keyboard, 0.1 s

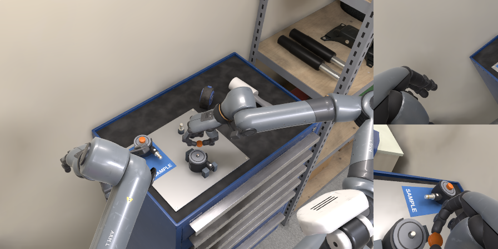R 73 1025 807, -1 100 1, -99 -1 14, 6, tips 17 29 107, 25 60 109, 6 45 63, -13 42 57. L -183 814 536, 0 100 0, 64 0 -76, 96, tips 17 13 122, 29 -106 123, 6 -107 125, -18 -107 121. Base. Camera 1100, 3 76 65, 100 -4 0

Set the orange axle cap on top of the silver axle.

R> d1 f1 x6
